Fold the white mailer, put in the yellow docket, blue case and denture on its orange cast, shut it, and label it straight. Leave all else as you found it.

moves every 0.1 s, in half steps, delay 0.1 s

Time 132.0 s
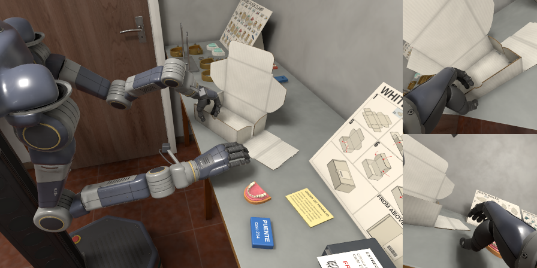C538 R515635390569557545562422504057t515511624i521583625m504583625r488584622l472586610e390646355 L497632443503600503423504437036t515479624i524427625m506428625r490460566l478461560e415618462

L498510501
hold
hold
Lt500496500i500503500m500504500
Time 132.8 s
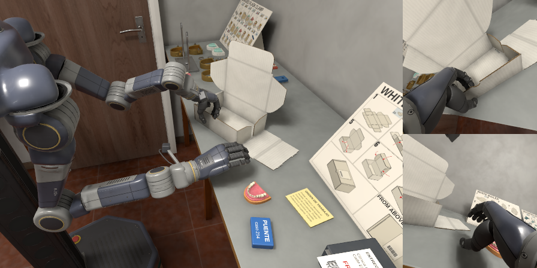C538 R515635390569557545562422504057t515511624i521583625m504583625r488584622l472586610e390646355 L497635443503600503422504437026t515474624i524432625m506433625r490460566l478461560e414619462

Lt500496500i500504500m500505500
Lt500496500i500504500m500505500
Lt500496500i500504500m500505500
Lt500496500i500504500m500505500
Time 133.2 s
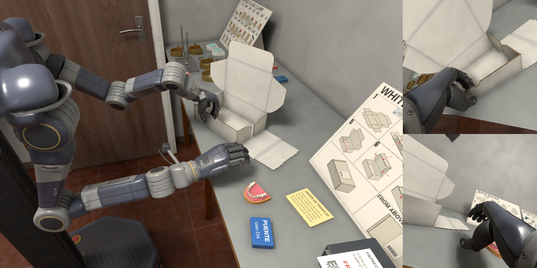C538 R515635390569557545562422504057t515511624i521583625m504583625r488584622l472586610e390646355 L497635443503600503422504437014t515468624i524437625m506441625r490460566l478461560e414619462

Lt500496500i500504500m500505500
Lt500496500i500504500m500505500
Lt500496500i500505500m500505500
Lt500496500i500505500m500505500
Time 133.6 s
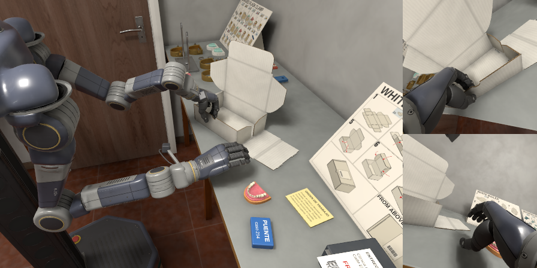C538 R515635390569557545562422504057t515511624i521583625m504583625r488584622l472586610e390646355 L497635443503600503422504437005t515464624i524442625m507446626r490460566l478461560e414619462

Lt500496500i500505500m500499500
Lt500501500i500505500m500499499
Lt501492497i499503499m499506497
Lt502477490i497509495m499514494r500500498l501500498
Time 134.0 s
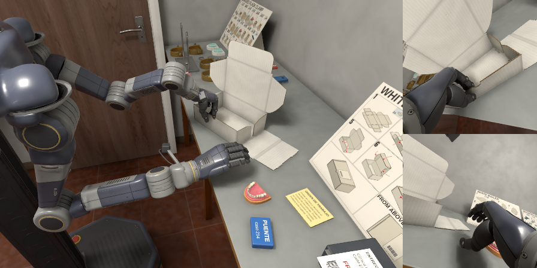C538 R515635390569557545562422504057t515511624i521583625m504583625r488584622l472586610e390646355 L497634443503600503422504437001t515463625i525447626m507446625r490460566l478461560e414619462

Lt505464481i495515492m498519490r500500497
Lt505462478i496516491m497519488l501500497
Lt505463479i498516492r500500497
Li500517492r500500497l501500497
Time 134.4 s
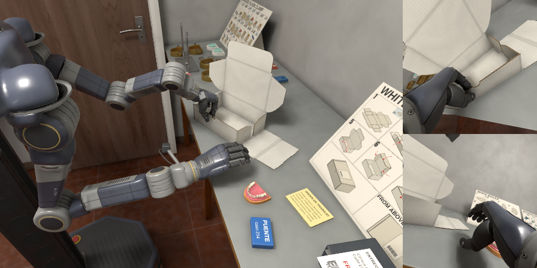C538 R515635390569557545562422504057t515511624i521583625m504583625r488584622l472586610e390646355 L497635443503600503422504437000t515460624i520448624m506449625r491460563l479461557e414619462

Li498516492m498519488
Li496515492r500500497l500500498
Lt504463479i495514493l500500498
Lr499499497l500500498
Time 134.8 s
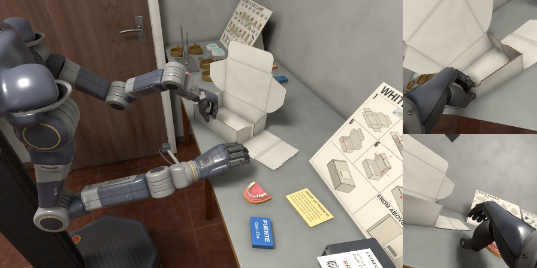C538 R515635390569557545562422504057t515511624i521583625m504583625r488584622l472586610e390646355 L497635443503600503423504437000t516461624i528450624m506449625r491460559l479461554e414619462

hold
hold
Lr500499499l500499499
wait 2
Lr500499499l500499499
hold
R496498500
R495496499
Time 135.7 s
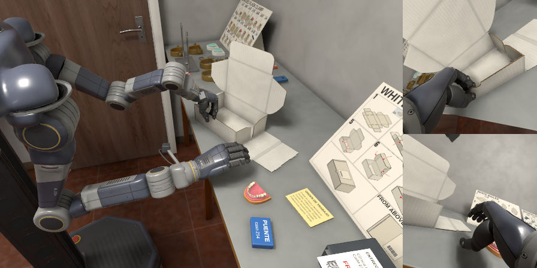C538 R515635390569557545562422504057t515511624i521583625m504583625r488584622l472586610e390646355 L497635443503600503422504437000t516461624i527450624m506449625r490458556l478459551e414619462

hold
hold
hold
L492498502500506500500i492514493r499499500l500499500
L488498502497512499500
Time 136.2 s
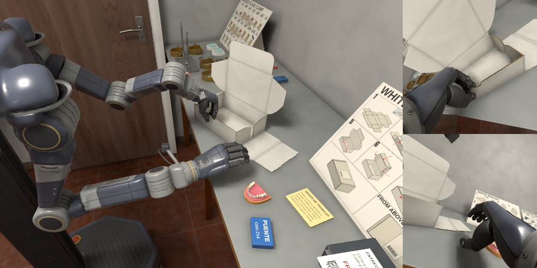C538 R514635390569557545562422504057t515511624i521583625m504583625r488584622l472586610e389646355 L497635443503600503422504437000t516461624i527450624m506449625r490458556l478459551e414620462

L486496503495514499500
L485492506493512495500
L485486511484508488500
L486480515478502485500i492515492
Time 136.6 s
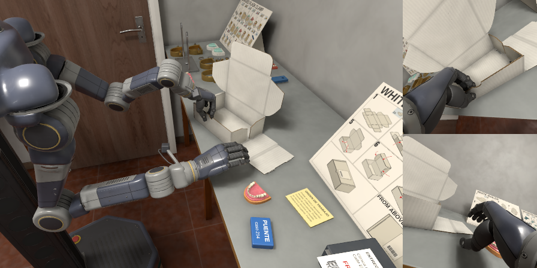C538 R514635390569557545562422504057t515511624i521583625m504583625r488584622l472586610e389646355 L495634444506600498417504445000t516461624i527449624m506449625r489457556l478458551e409624465

L488478519475500484500
L488480519475500484500
L486482520475500484500
L484484521474500483500
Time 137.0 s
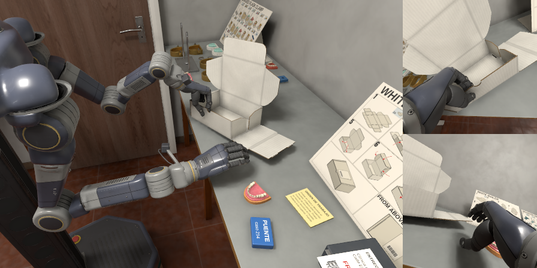C538 R514635390569557545562422504057t515511624i521583625m504583625r488584622l472586610e389646355 L493630447516597482417504444000t515460624i522448625m506449624r489457556l478458551e405628468

L484486521474500483500
L485486518478500485500
L489490513486500492500
hold
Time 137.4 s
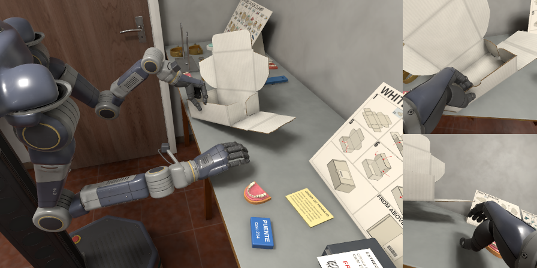C538 R514635390569557545562422504057t515511624i521583625m504583625r488584622l472586610e389646355 L490626451529589464417504444000t515460624i522448625m506450624r489457556l478458551e396634469

hold
L499500498
hold
hold
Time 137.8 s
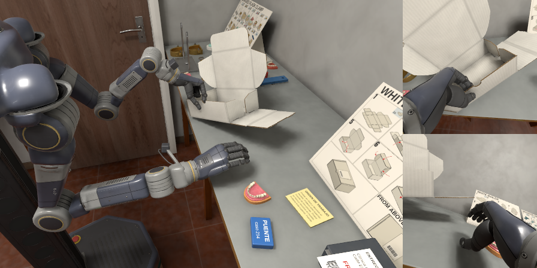C538 R514635390569557545562422504057t515511624i521583625m504583625r488584622l472586610e389646355 L490626451529588463417503444000t515460624i522448625m506450624r489457556l478458551e396634469

R522498518500498500500 L492496507492498493500
R545500534500494500500 L489492513484498488500
R554500538500492500500 L493494511487500494500
R552498539500492500500 L496498505
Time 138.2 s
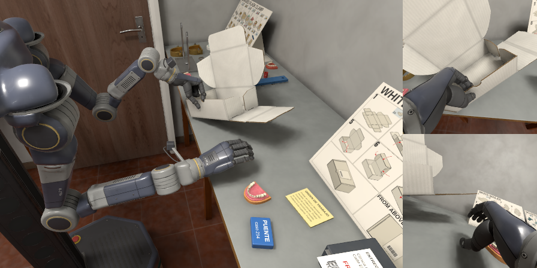C538 R519635394568557546562422505057t515511624i521583625m504583625r488584622l472586610e396648356 L489625452533585459418504443000t515460624i522448625m506450624r489457556l478458551e393636469

R552498539500494500500 L497500499499500498500
R551498537500494500500
R551498537500494500500
R549498537500494500500 L499500498501500502500e505496509
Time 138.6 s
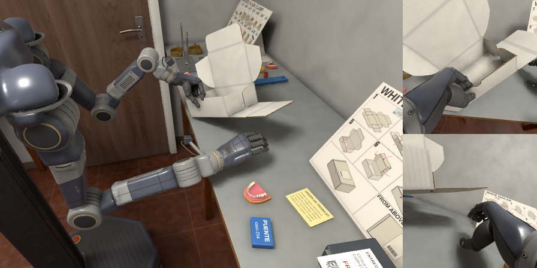C538 R531635403565557550562422508057t515511624i521583625m504583625r488584622l472586610e410650359 L489625453534584457418504443000t515460624i522448625m506450624r489457556l478458551e392637469

R529498523 L504504491509500508500t504463479i498516492
L510508481519500512500
L511508475524500514500
L510510478525500516500
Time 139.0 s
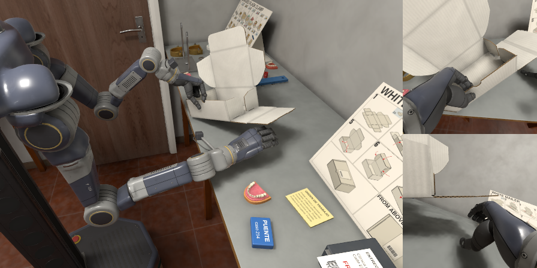C538 R538635408563558552562422510057t515511624i521583625m504583625r488584622l472586610e419649360 L490626451529588463418504443000t515460624i521448625m506450624r489457556l478458551e396634470

L510512481523500517500
L510514481523500517500
L510516481525500516500
L510520481525502516500t503463479
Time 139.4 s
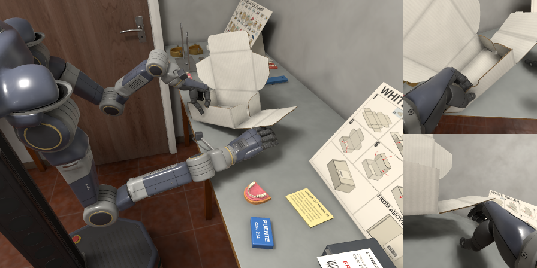C538 R538635408563557552562422510057t515511624i521583625m504583625r488584622l472586610e418649360 L493629447517597483417504444000t515460624i521447625m506450624r489457556l478458551e406627468

L510526481523502517500
L506530483523500517500
L503526489518500511500
R497496502499498498500 L500518496509500504500
